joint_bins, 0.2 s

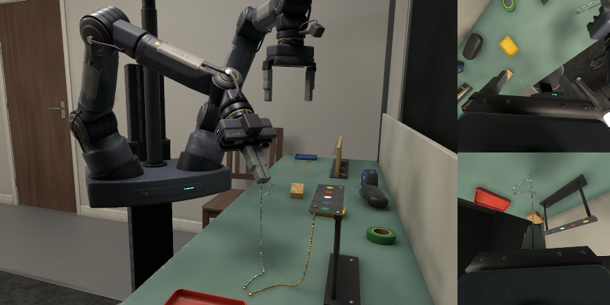R joints -24 52 15 79 -79 45 -101, 639 53 180, 69 1 -73, -2 100 0, 1. L joints -10 16 1 79 -20 89 12, 457 236 323, 0 0 -100, 0 -100 0, 110. Torso joints 507. Camera 1156 -255 328, -89 42 -17, 42 91 0

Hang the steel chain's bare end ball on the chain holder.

130 123 117 146 72 88 160 0 128 128 128 127 128 129 128 255 127
